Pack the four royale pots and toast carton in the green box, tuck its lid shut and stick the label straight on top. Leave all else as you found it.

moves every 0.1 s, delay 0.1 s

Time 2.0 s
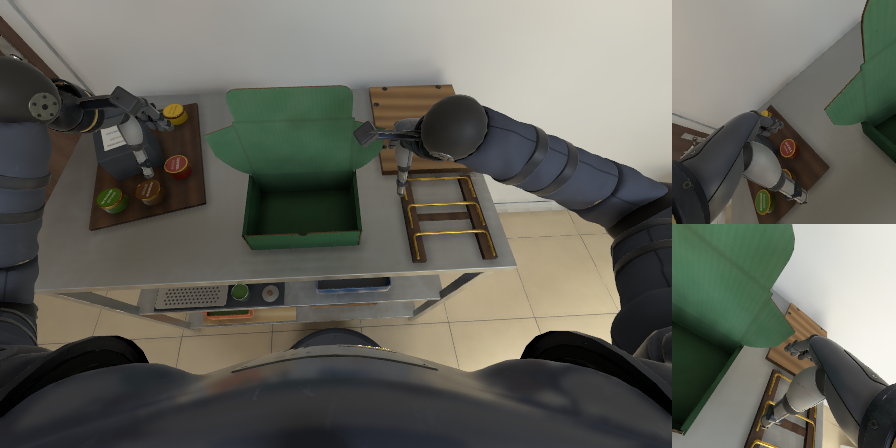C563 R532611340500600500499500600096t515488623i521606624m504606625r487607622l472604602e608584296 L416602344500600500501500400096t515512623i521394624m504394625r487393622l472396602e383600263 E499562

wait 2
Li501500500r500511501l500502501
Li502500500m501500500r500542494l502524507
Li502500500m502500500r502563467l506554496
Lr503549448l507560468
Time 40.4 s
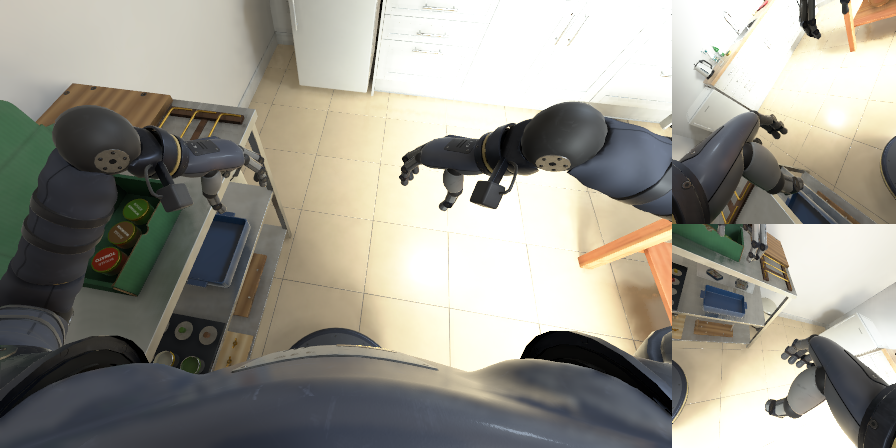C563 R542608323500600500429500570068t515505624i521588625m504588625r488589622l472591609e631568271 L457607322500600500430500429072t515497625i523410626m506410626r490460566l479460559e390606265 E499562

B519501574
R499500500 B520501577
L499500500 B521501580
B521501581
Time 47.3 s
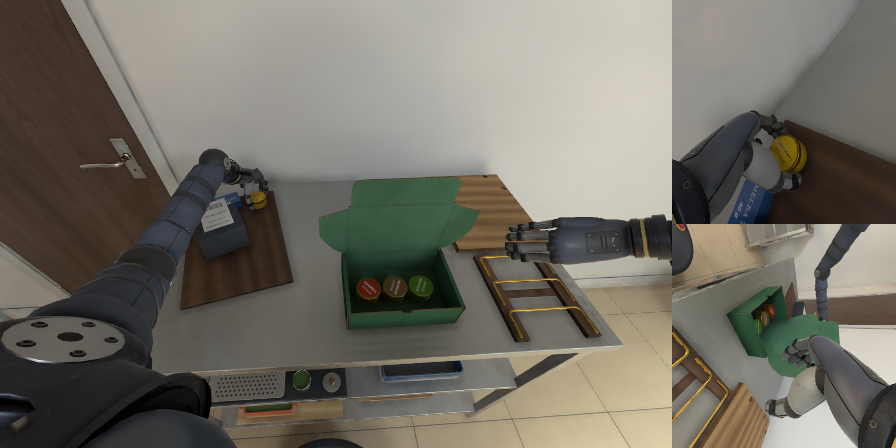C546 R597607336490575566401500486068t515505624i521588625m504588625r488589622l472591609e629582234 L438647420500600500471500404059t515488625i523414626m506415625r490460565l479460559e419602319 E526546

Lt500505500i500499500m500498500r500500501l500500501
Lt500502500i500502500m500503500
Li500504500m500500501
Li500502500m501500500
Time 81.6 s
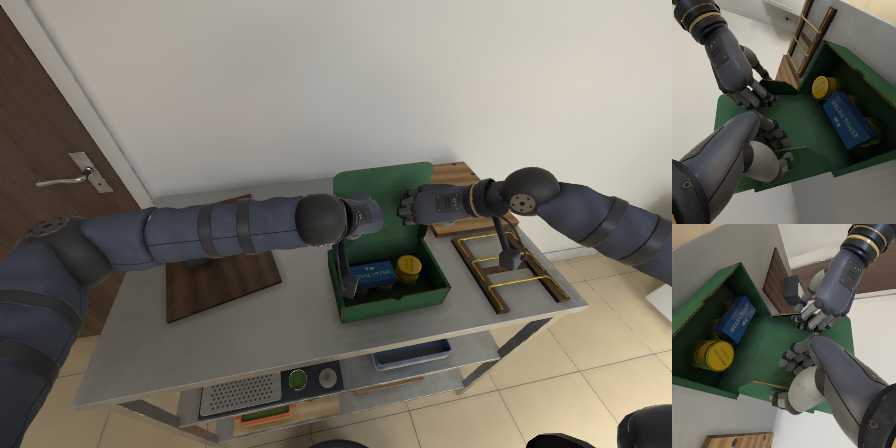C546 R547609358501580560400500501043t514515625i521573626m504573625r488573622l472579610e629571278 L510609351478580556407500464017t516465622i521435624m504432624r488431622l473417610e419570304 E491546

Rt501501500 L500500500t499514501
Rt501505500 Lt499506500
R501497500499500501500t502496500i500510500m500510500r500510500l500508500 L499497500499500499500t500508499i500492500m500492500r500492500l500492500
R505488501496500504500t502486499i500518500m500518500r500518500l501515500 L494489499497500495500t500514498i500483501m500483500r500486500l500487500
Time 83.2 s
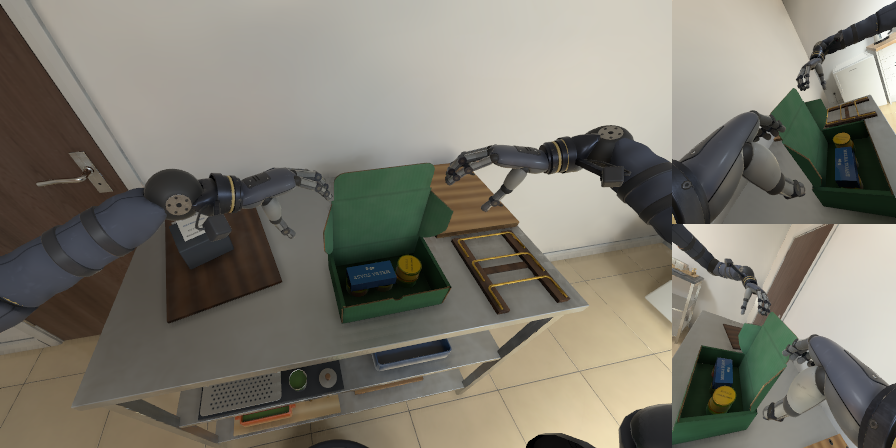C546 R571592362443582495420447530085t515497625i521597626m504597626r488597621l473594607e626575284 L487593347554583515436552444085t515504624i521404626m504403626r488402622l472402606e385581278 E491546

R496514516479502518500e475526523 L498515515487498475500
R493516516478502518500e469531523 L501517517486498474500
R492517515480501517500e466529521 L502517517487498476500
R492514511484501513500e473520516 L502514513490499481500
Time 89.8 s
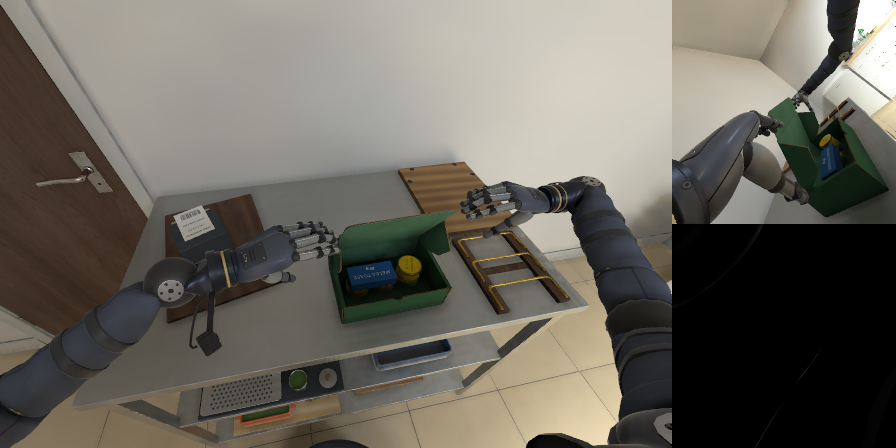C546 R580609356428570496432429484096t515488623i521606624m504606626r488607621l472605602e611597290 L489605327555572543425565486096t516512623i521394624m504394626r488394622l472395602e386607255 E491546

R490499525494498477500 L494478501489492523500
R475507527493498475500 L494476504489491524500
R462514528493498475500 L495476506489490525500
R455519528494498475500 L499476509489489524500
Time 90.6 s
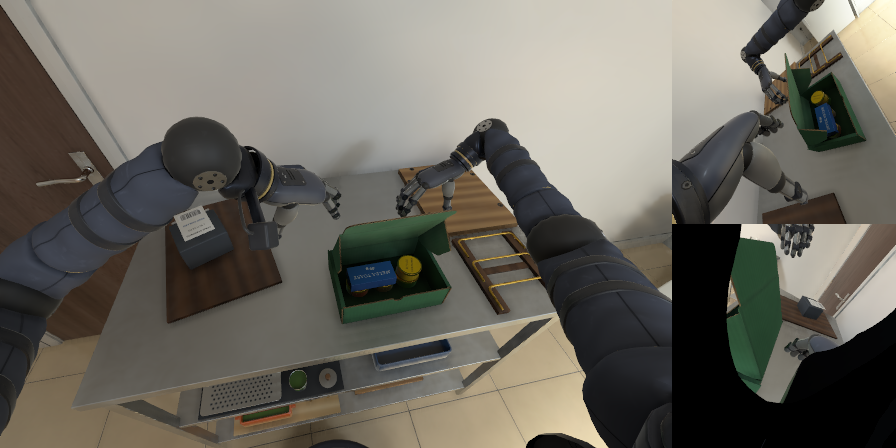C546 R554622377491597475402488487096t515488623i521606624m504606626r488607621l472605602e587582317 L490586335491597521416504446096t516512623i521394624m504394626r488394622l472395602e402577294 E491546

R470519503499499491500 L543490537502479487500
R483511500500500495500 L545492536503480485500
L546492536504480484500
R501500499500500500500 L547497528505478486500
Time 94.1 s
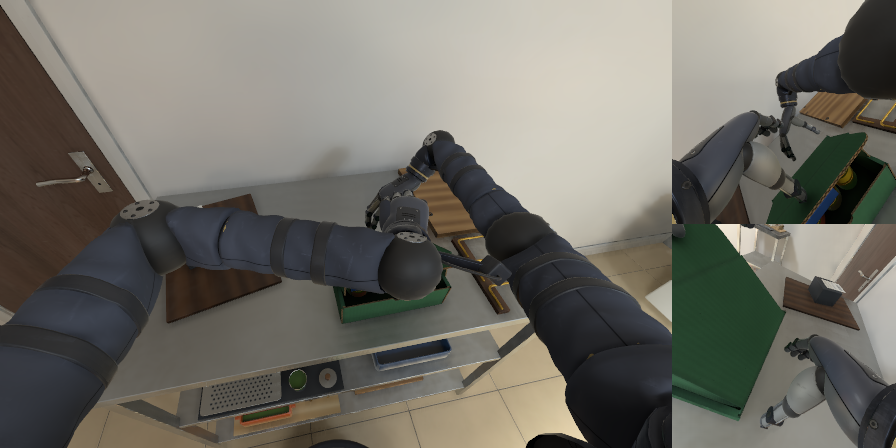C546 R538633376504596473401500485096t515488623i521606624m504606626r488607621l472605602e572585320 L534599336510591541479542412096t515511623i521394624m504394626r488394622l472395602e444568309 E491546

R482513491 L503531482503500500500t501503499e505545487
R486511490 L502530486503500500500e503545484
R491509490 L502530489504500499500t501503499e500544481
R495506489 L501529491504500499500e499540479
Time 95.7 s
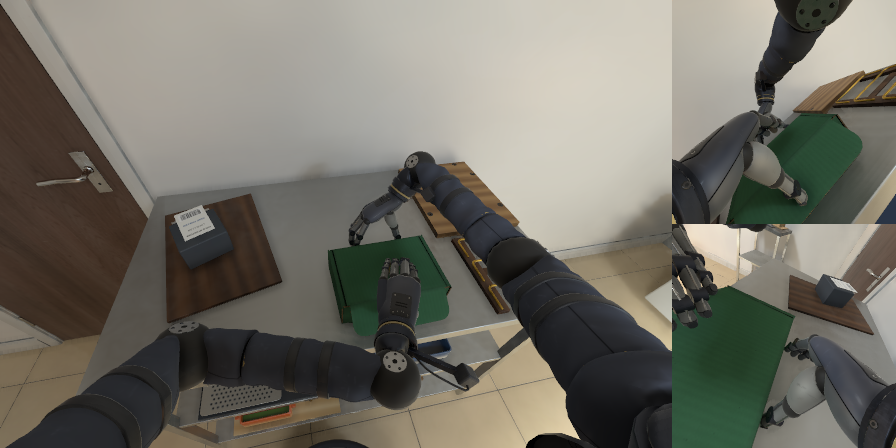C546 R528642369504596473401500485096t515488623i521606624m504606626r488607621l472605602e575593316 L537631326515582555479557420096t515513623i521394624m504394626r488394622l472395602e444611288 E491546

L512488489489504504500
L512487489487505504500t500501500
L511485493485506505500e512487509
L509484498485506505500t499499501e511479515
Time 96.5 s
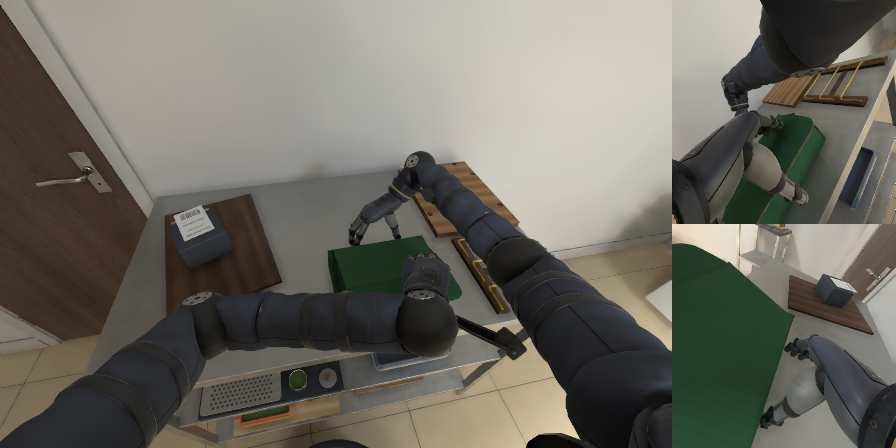C546 R528642369504596473401500485096t515488623i521606624m504606626r488607621l472605602e575593316 L545621319509598520462522410096t515513623i521394624m504394626r488394622l472395602e453600296 E491546

hold
hold
hold
hold
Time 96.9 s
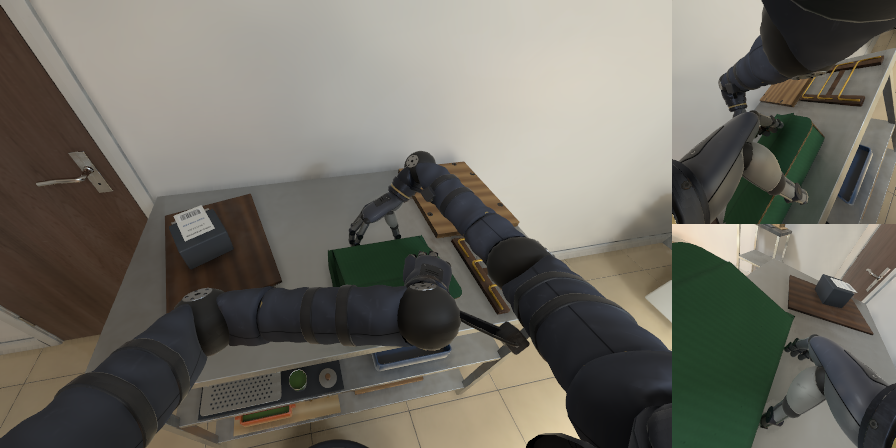C546 R528641369504596473401500485096t515488623i521606624m504606626r488607621l472605602e575593316 L545620319508598519461521410096t515512623i521394624m504394626r488394622l472395602e453600296 E491546

hold
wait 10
R500500498 L499500503e498495503
R500500497 L498500506e496491506
R500500497500501500500 L497500510e494486509
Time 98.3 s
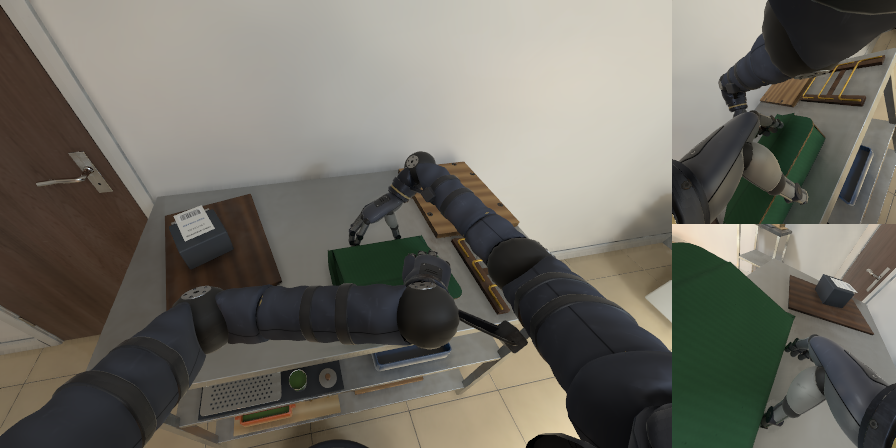C546 R528642368504596473401500485096t515488623i521606624m504606626r488607621l472605602e575594316 L545620320508598519461521410096t515512623i521394624m504394626r488394622l472395602e453599297 E491546

L496500513e492482511
R500500498 L496500514e491482510
L496501514501500499500e492489506
R500499497 L496502514503500499500
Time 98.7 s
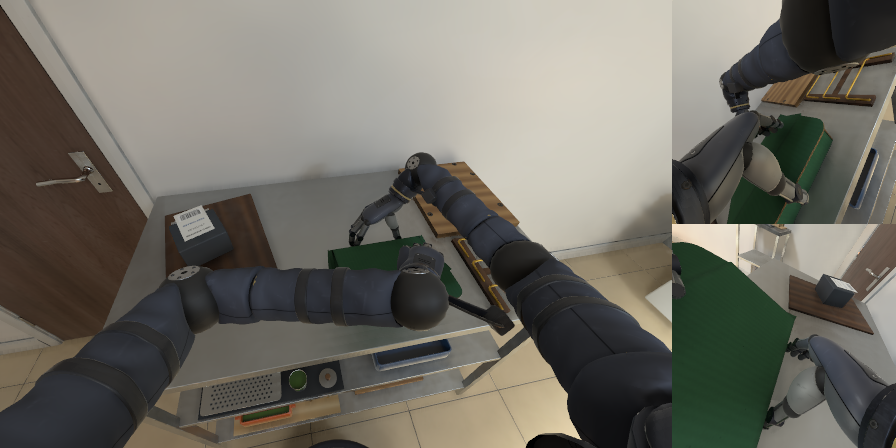C546 R528642367504596473401500486096t514488623i521606624m504606626r488607621l472605602e577594315 L543621325508598519461521410096t517514622i521394624m504394626r488394622l472395602e450592301 E491546

R500500496 L495504515503500499500t497497501
R501501496t505500500 L495505516505500498500
R501501495i503500500 L495507516508500497500t494494502
Rt508500501 L494508515509500497500t493491503e488512494
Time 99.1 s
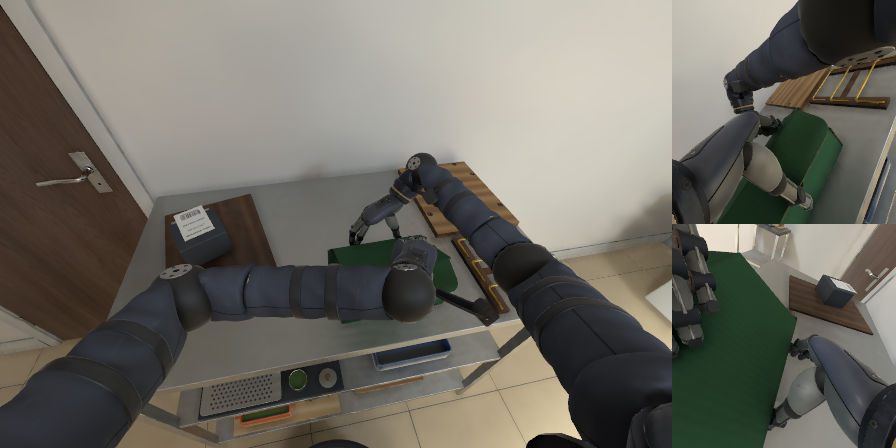C546 R528641367504596473401500486096t510488622i518606624m504606626r488607621l472605602e578595314 L542622331511596525462527412096t520519621i521393624m504394626r488394622l472395602e447592301 E491546

Rt509500501 L493508514509500497500t492488504
Rt510501501i505500501 L494508514508500497500t492488503i500503501
Rt510501501i505499501 L495508513506501497500t493489503i501504502
R500500499t509501500i504498501 L497507512501501500500
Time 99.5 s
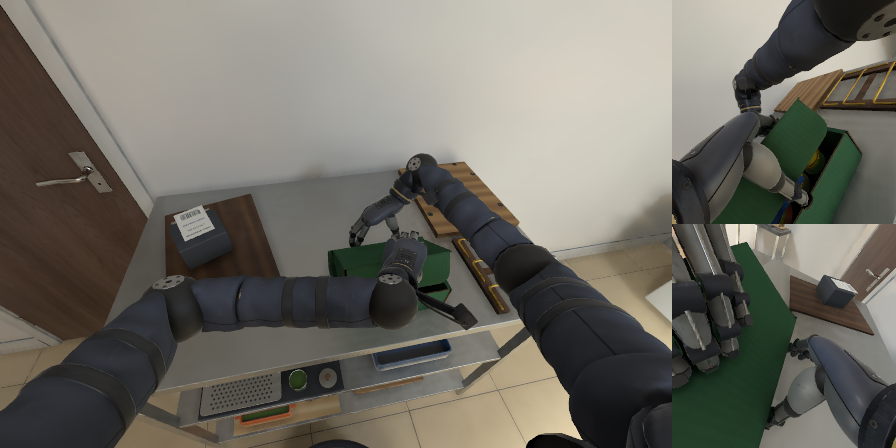C546 R528641366504596473401500486096t514488623i520606624m504606626r488607621l472605602e578595314 L540625337516592536464540416096t514512623i521393624m504394626r488394622l472395602e443596299 E491546

R500500500i503497501 L498506511494500503500
R500500501 L501507507489500505500t499495501
R500500501t505502500i501497500 L503509502486500506500t499496501e510485508
R500500502 L504510498484500507500t500497501i500502501e513484508
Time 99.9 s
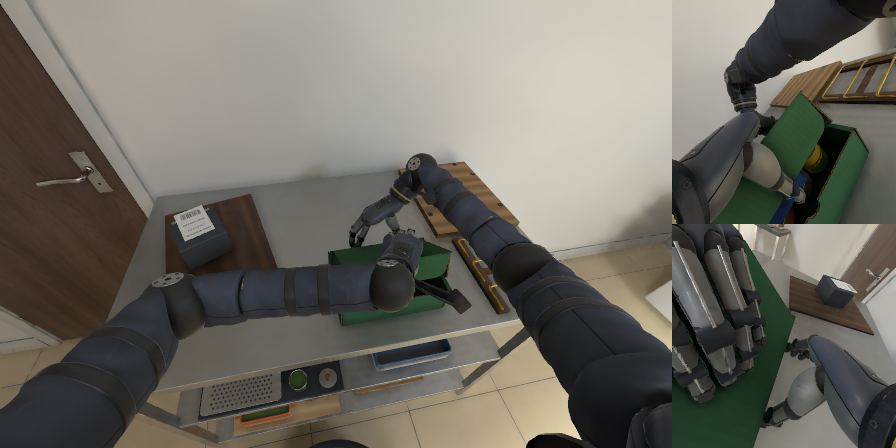C546 R528641367504596473401500486096t518488623i523604625m504606626r488607621l472605602e578595314 L540628340512596527462529412096t512509624i521393624m504394626r488394622l472395602e443595300 E491546

R500500502t503503501i500498501 L504511497483501508500t500498500e515489505
R500500503i498501501 L503512495482501508500
R500501504i498502500 L503515495481501508500i503506502
R500501504t501502500i498503499 L503514497484501507500i502507503m502504501e515493502
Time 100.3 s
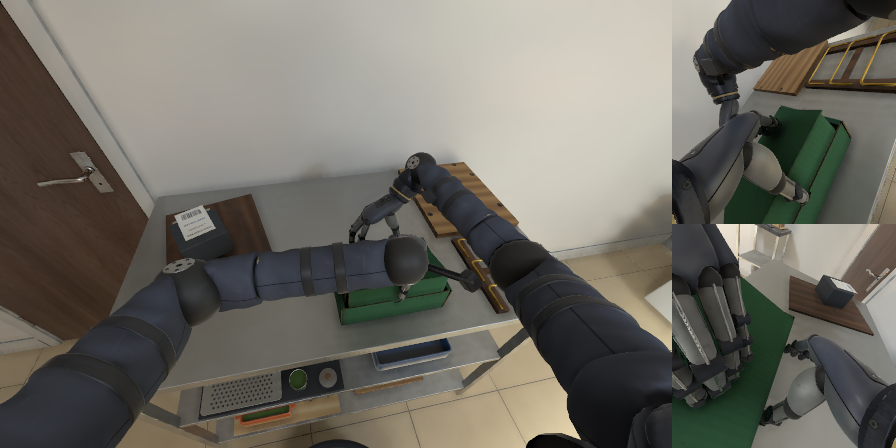C546 R528641368504596473401500485096t520490623i522603625m504606626r488607621l472605602e577594316 L541630338502600505461506408096t516511623i520391623m503390624r488394622l472395602e449589303 E491546

R500501503 L502510498488501506500i501505502m502505502e512491503
Rt495498500 L501506498492501503500t501501500i500499500m502505501e507494502
Rt496496500 L500506497t502504500
Rt496497500i500501500 L500502496498501500500i500497499m503506502
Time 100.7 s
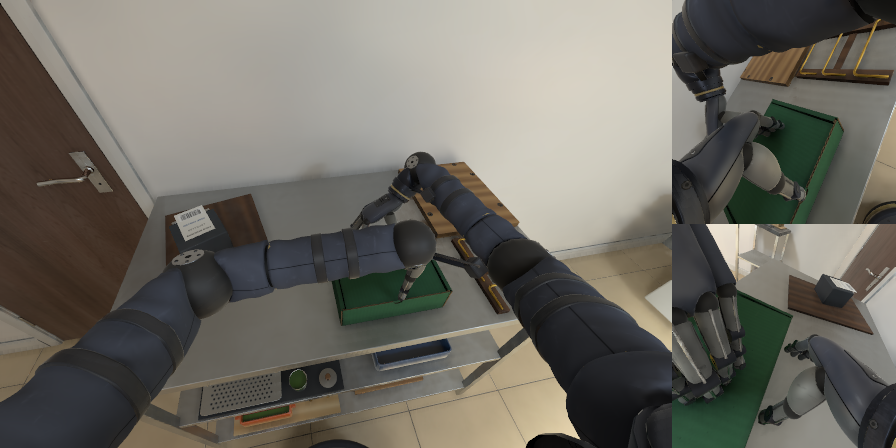C546 R528641369504596473401500486096t518489623i521605624m504606626r488607621l472605602e576594316 L541632337497600494461493408096t514509623i522396625m503390624r488394622l472395602e453586304 E491546

L501496495501501499500m503508503e496494503
L501487494505501498500m502507502e494490504
L500479494508500497500m500501500
L499481494507500497500m499497499
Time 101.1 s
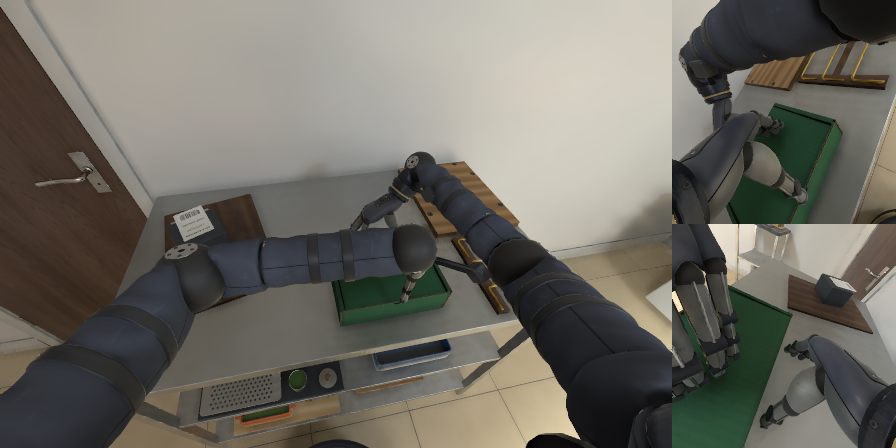C546 R528642368504596473401500486096t515488623i521604625m504606626r488607621l472605602e575594315 L541628335500600500460499408096t515512623i522394624m506398626r488394622l472395602e451584304 E491546

L499486496505500497500
L500493499
L500498500501500500500m499499500
hold
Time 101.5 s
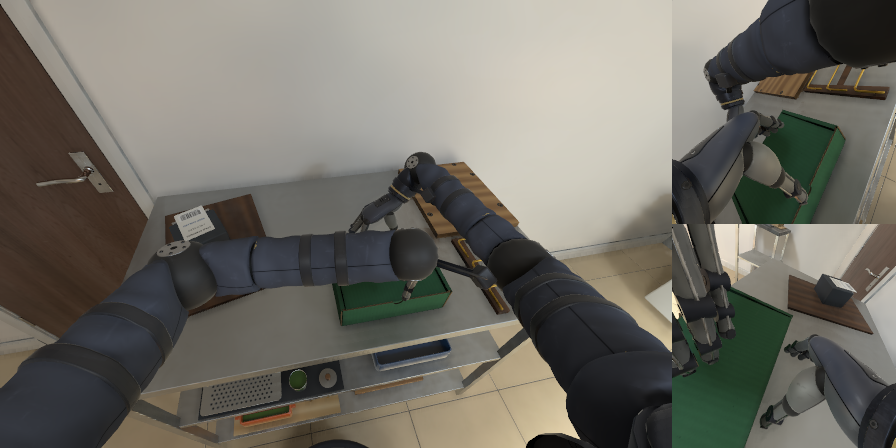C546 R528642368504596473401500486096t515488623i521604625m504606626r488607621l472605602e576594315 L541623334503600506460507408096t515512623i522394624m505394625r488394622l472395602e449583305 E491546

hold
hold
L500500500
hold
Lm501500500r500508501l500502501
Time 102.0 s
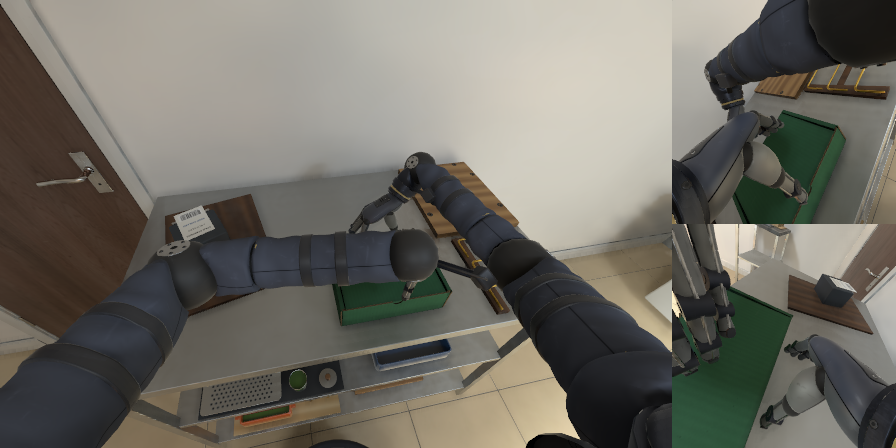C546 R528642368504596473401500486096t515488623i521604625m504606626r488607621l472605602e576594315 L541623334503600507460507408096t515512623i522394624m504394625r488394622l472395602e449582305 E491546

Li501500500r500538496l502521507
Li502500500m502500500r502562470l505552499
Lr502551450l507561471
Lr503523453l505538453
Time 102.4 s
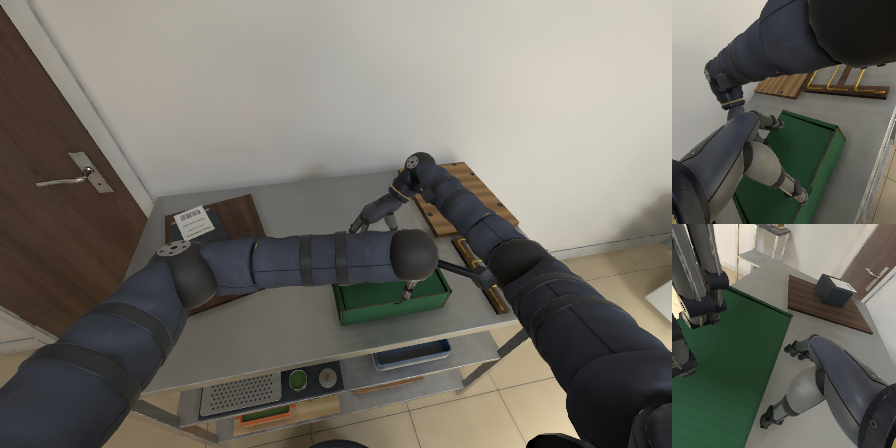C546 R528642368504596473401500486096t515488623i521604625m504606626r488607621l472605602e576594315 L541623334503600506460507408096t515512623i523394624m505394625r488450603l475437606e449582305 E491546

Ll502511466
Lt500501500l500499483
Lr500500498l501500497
Lr500500499l501500498
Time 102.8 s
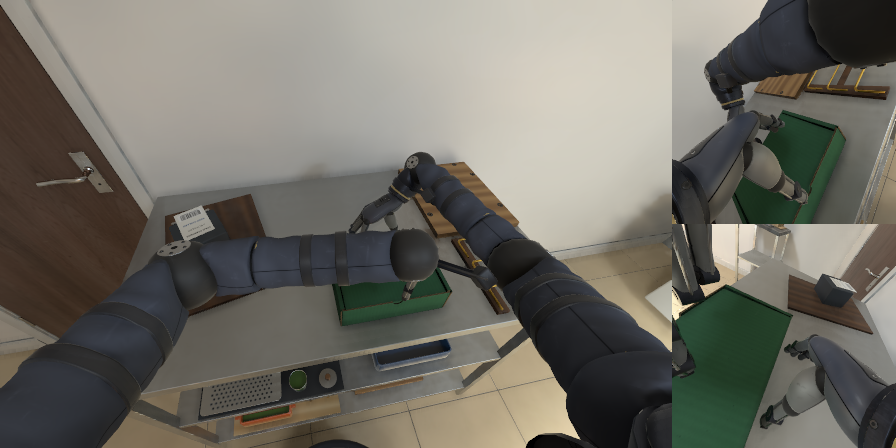C546 R528642368504596473401500486096t515488623i521604625m504606626r488607621l472605602e576594315 L541623334503600506460507408096t515512623i524394624m506394625r490460567l479461562e449582305 E491546

Ll500500498
R499497502 L494497498501500500500t500491501i500512501m500508500
R499492505 L485493494503499501500t500487501i500515501m500512500
R498481505t500513502i500491501m500492500r500491500l500494503 L472487489505498502500t500486501i500513500m500512500
R498466503t500516502i500488501m500488500r500487500l500491505 L461481484507498502500i500511500m500512500e468491502
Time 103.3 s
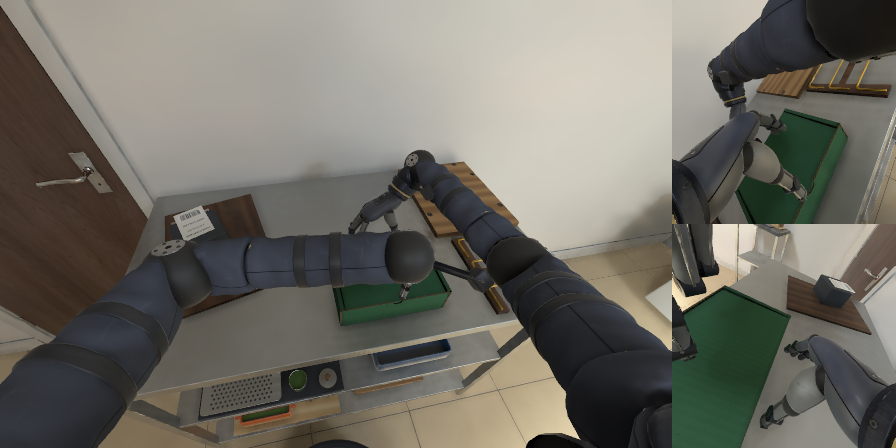C546 R528640369504596473401500486096t515488623i521604625m504606626r488607621l472605602e574593316 L538622333502600509461509408087t515506624i523406626m506401625r490460566l479461560e446582305 E491546

R505461497503504500500t500514501i500488500m500489500r500488500 L456480484508497503500i500512500m500512500e465487502
R515466488508508500500t499509499i500491499m500489499r500487500l500494503 L457483488509497504500t500497498i500512500m500512500
R522472481510511500500t499509500i500490500m500489500r500487500l500490503 L461486491509497504500t500491500i500512500m500512500
R526475476512515500500t500512500i500488500m500488500r500488500l500489502 L459488496512495505500t500489500i500510500m500512500
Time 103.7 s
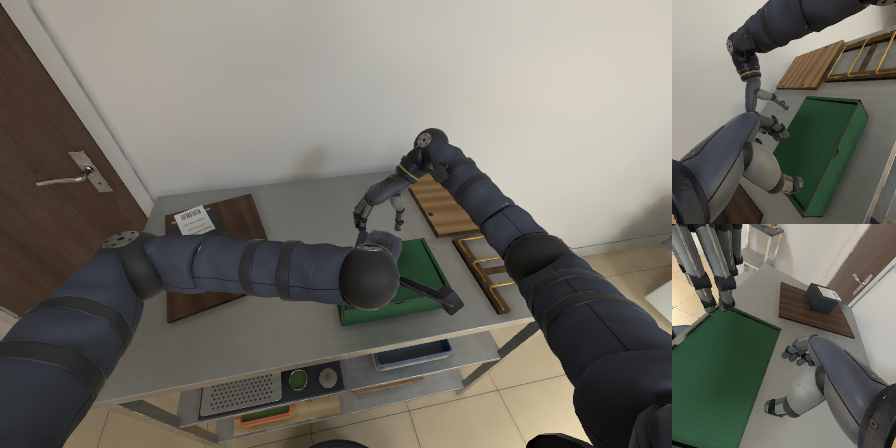C546 R531625368503598478400501491070t515505625i521589625m504592625r488591621l472595607e585591314 L521613328498598521464519409062t515495624i523421625m506417625r490460566l479461560e433578305 E491546

R526478471513518500500t500512500i500488500m500488500r500488500l500489501 L452490501515494506500t500489500i500505500m500507500e469490494
R518481463511521500500t500509500i500490500m500488500r500495500l500488500 L448492505518494506500t500490500i500503500m500505500e466488492
R508484455507523500500t500502500i500495500m500495500r500495500l500495500 L446494507519493506500t500500499m500501500e466489490
R499486450503524500500t500502500i500497500m500496500r500496500l500495500 L446495507519493507500t500492499i500506499m500507499r500500498l500499499e467493487
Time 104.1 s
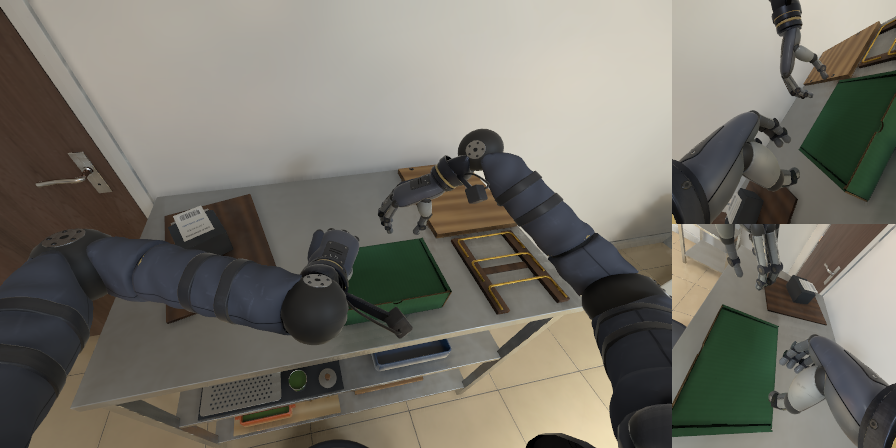C546 R540615356500600497402501520042t515519625i521575625m504576625r488576621l472580609e608593296 L499609329489590542469537412038t515482625i523430625m506428625r490460566l479461560e417574303 E491546

R493489449501524500500m500499500r500497500l500497500 L447496508520493507500t500496500i500501500m500502500r500500499l500499500e467493485
R491492457500520500500t501508498i500495499m500497499 L448496509520493507500i500499500e468492484
R493494468499515500500t500502500i500499500m500499500 L448496509519493507500t500496500i500501500m500501500e469493482
R496497483499509501500i501501500m500499500 L447496510519493507500t500498500i500499500m500499500r500500501l500501500e468499477
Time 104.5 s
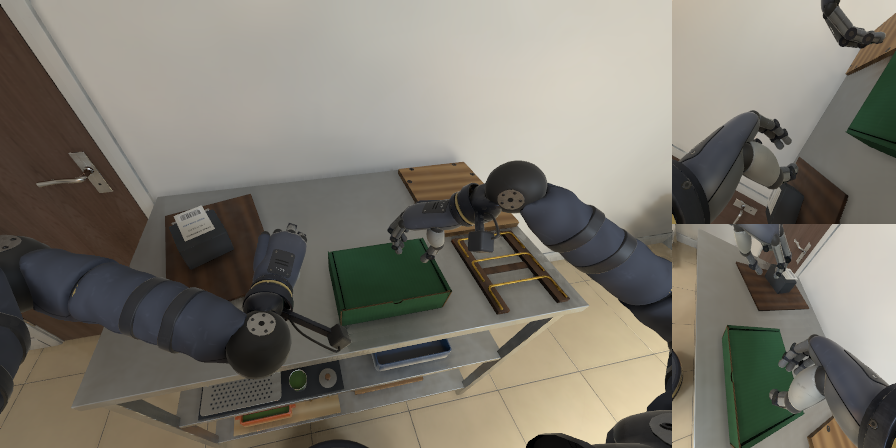C546 R539610336500600501415500552035t515522624i520571625m504573625r488573621l473575609e622589282 L475606333475572565473559424031t515477624i523432625m506432625r490460565l478460559e402570296 E491546

R498500494 L448496510519493507500e465511469
R499500499t500499500i500501500 L457497508516494506500e470517468
L468498506512495504500e479515474
L483499504508497502500l501500500e489509486
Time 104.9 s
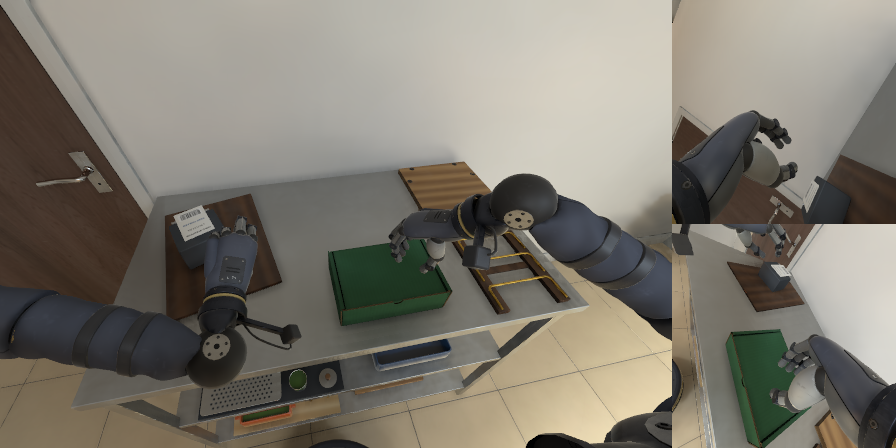C546 R538610331500600500419499559035t515522625i521571625m504572625r488573621l473574609e623588280 L453603337462549578473575440029t515475624i523431625m506431625r490460566l478461559e387573284 E491546

L495500501503499501500
hold
hold
hold
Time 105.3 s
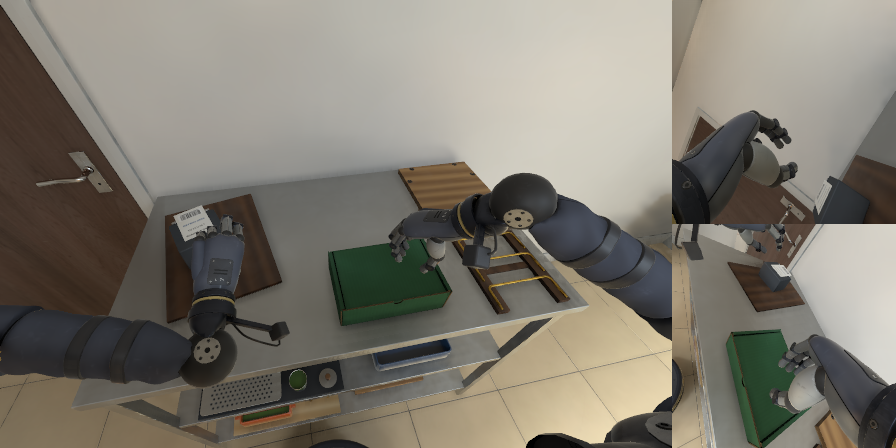C546 R538610331500600500419500559035t515522624i521571625m504572625r488573621l473574609e623588280 L448602338459543581473579444029t515475624i523431625m506431625r490460566l479461559e384576280 E491546

Le497510493
Le495522484
L500500500e495527480
Le496527479
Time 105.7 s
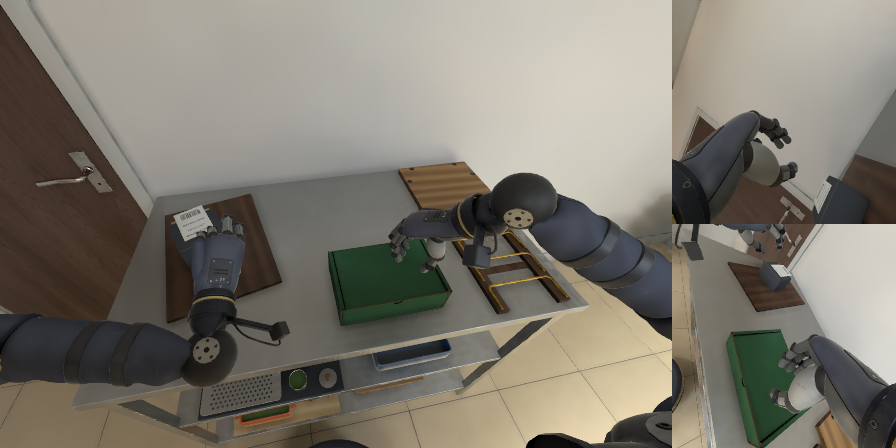C546 R538610331500600500419500558035t515522624i521571625m504572625r488573621l473574609e623588280 L448602338459543580473579444029t515475624i523431625m506431625r490460566l479461559e383580277 E491546

Le498526479
Le500526479
Le501526479
Le503525479
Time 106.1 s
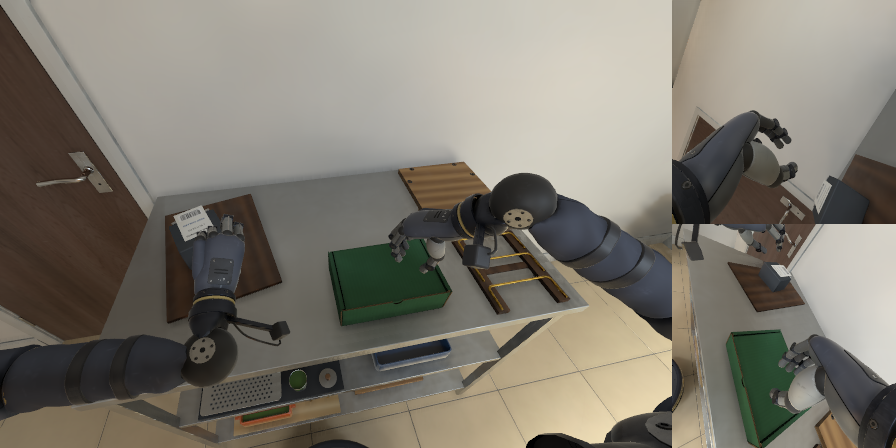C546 R538610331500600500419500558035t515522624i521571625m504572625r488573621l473574609e623588280 L448602339459543580473578444029t515475624i523431625m506431625r490460566l479461559e383592268 E491546

Le505525478
Le507525478
R500500500 L500500500e508524478
Le510524478
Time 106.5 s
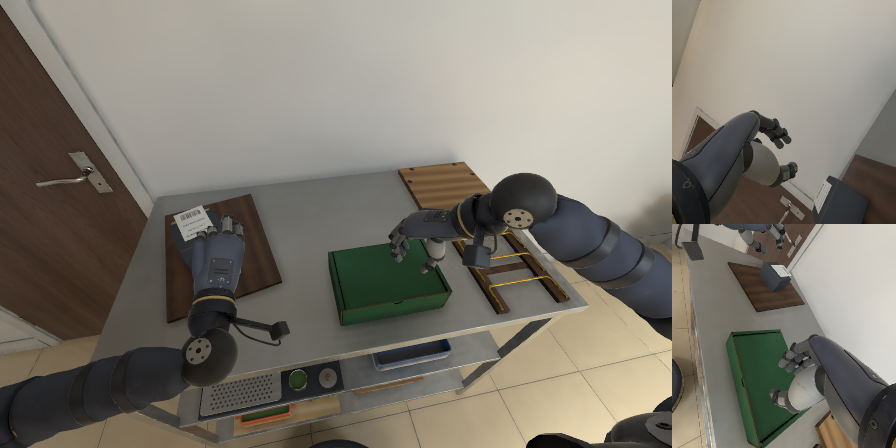C546 R538610331500600500419500558035t515522624i521571625m504572625r488573621l473574609e623588280 L448603339459543580473578444029t515475624i523431625m506431625r490460566l479461559e385603258 E491546

Le513525477
Le510519482
hold
hold
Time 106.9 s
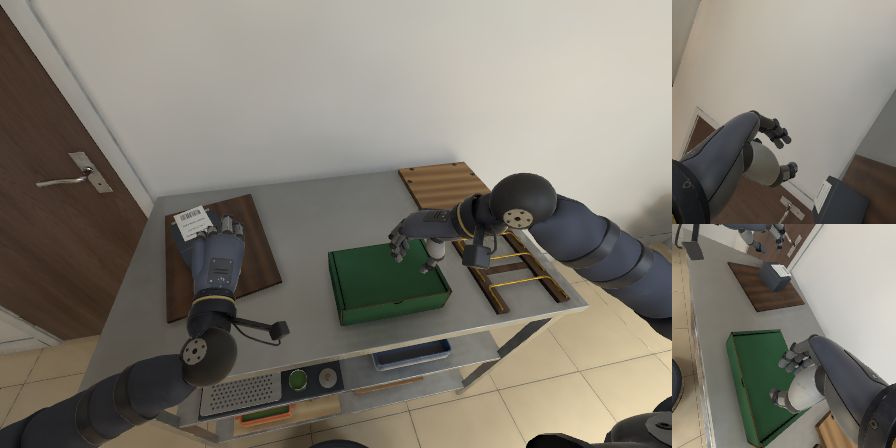C546 R538610331500600500419500558035t515522624i521571625m504572625r488573621l473574609e623588280 L448603339459543580473578444029t515475624i523431625m506431625r490460566l479461559e390613249 E491546

hold
hold
B500500497
B498500491
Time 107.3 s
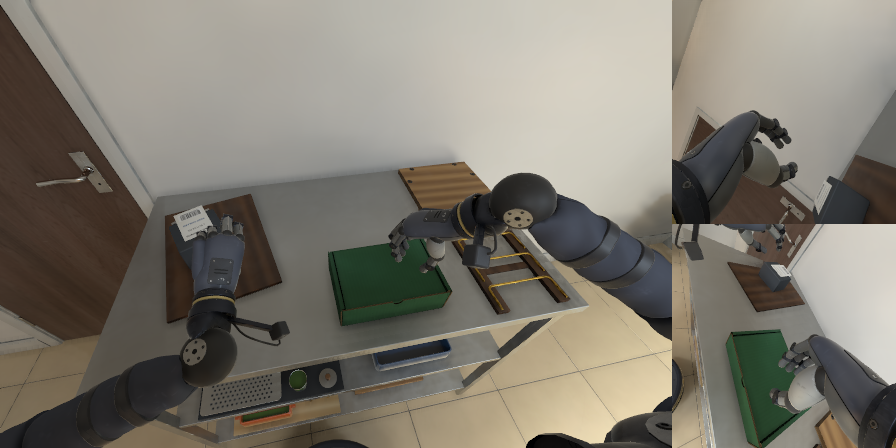C546 R538610331500600500419500558035t515522624i521571625m504572625r488573621l473574609e623588280 L448602339459543580473579444029t515475624i523431625m506431625r490460566l479461559e390613249 E491546

B497500481
B496500472
B494500464
R502500500 B493500457
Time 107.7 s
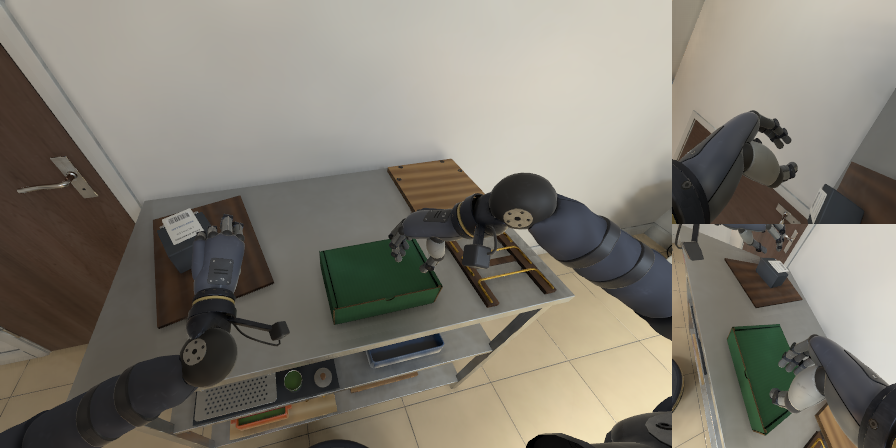C546 R538610331500600500419500558035t515522624i521571625m504572625r488573621l473574609e623588280 L448603339459543580473579444029t515475624i523431625m506431625r490460566l479461559e390613249 E491546

B492500450
L501500500 B491500444
R500500499 B490501438
B489501432
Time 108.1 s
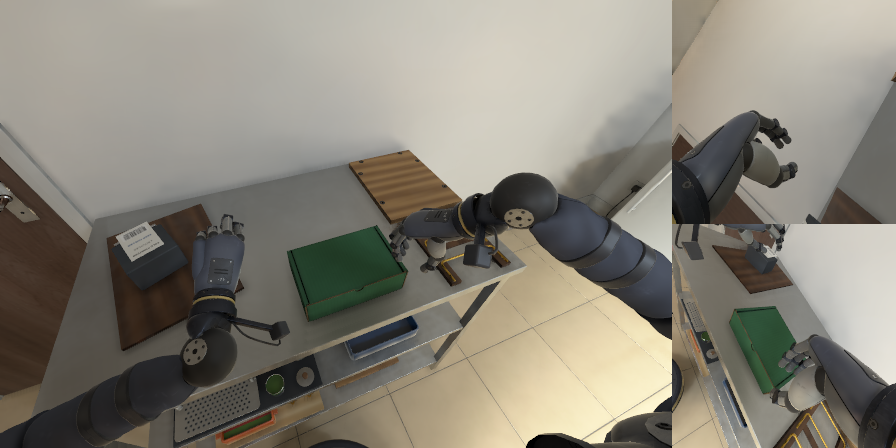C546 R538610331500600500419500558035t515522624i521571625m504572625r488573621l473574609e623587279 L448603339459543580473579444029t515475624i523431625m506431625r490460566l479461559e390613249 E491546

B489501428
L501499499 B488501425
B487501423
R500499499 B487501421
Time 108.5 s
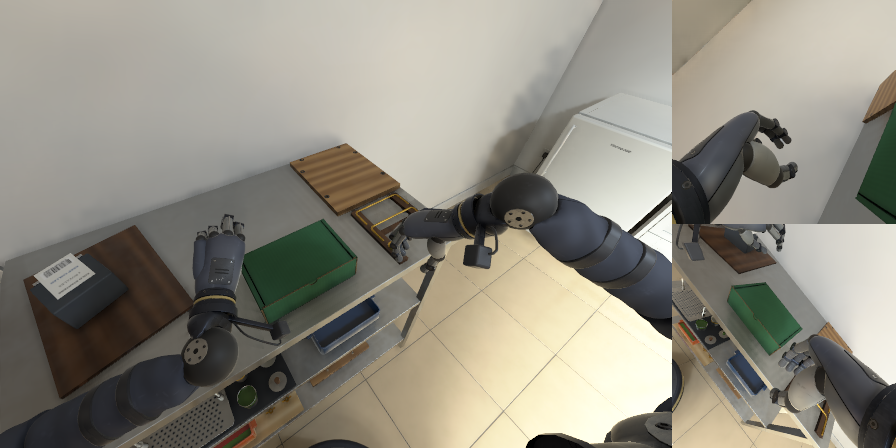C546 R538610331500600500419500558035t515522624i521571625m504572625r488573621l473574609e623587279 L448603339459543580473579444029t515475624i523431625m506431625r490460566l479461559e390614249 E491546

B487501420
B487501420
R500500500 B488501421
B488501423
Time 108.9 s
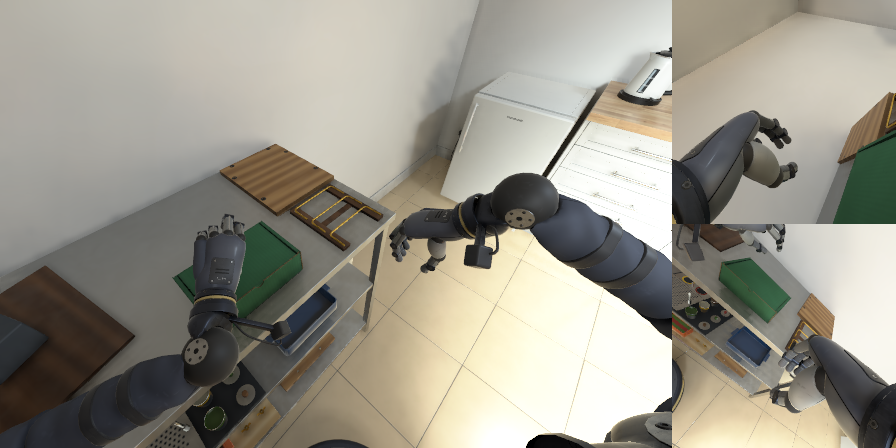C546 R538610331500600500419500558035t515522624i521571625m504572625r488573621l473574609e623587279 L449602339459543580473579444029t515475624i523431625m506431625r490460566l479461559e390614249 E491546

B488501426
B489501431
B490501435
B490501441
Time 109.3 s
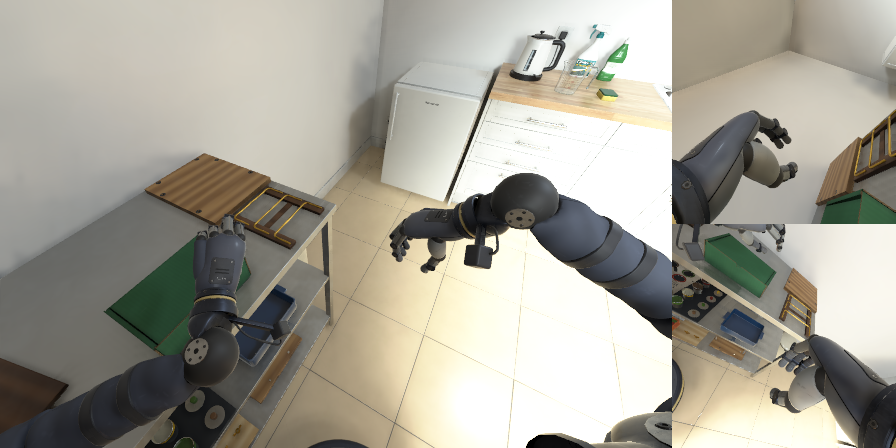C546 R538610331499600500419499558035t515522624i521571625m504572625r488573621l473574609e623587279 L449602339459543580473579444029t515475624i523431625m506431625r490460566l479461559e390614249 E491546

B491501447
R499500500 L499500500 B493501454
B494501461
B495501469
